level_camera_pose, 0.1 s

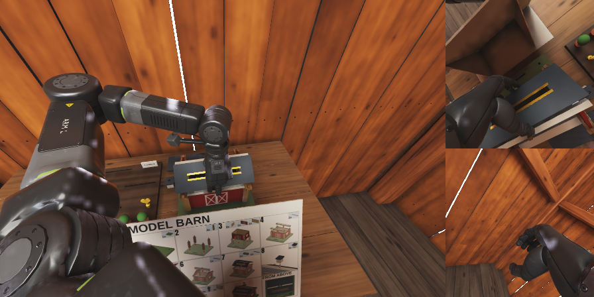R 539 144 41, 21 86 46, 37 -50 78, 40, tips 15 20 124, 21 74 125, 4 74 125, -12 75 122, -27 77 109. L -43 439 361, -13 78 61, -13 -63 77, 89, tips 15 3 125, 25 -102 125, 1 -101 126, -10 -40 66, -22 -39 60. Base. Head 35 42. Camera 1435, -1 67 74, 100 1 0
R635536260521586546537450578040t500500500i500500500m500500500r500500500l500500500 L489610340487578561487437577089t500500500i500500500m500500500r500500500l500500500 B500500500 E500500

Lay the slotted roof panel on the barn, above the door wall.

Ri500499500 L489611340487578561487437577074t500478501i501510502m500511500l501500499 E499500
